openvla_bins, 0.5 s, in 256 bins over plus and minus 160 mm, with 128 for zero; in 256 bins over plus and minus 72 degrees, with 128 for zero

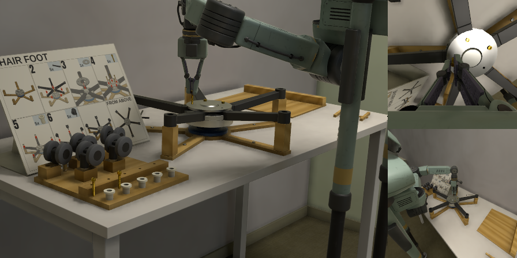R -5 -123 1867, -2 96 27, 99 5 -9, 6. Base. Camera 513, 3 -96 -26

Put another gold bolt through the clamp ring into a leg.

128 135 130 128 128 128 9 128 128 128
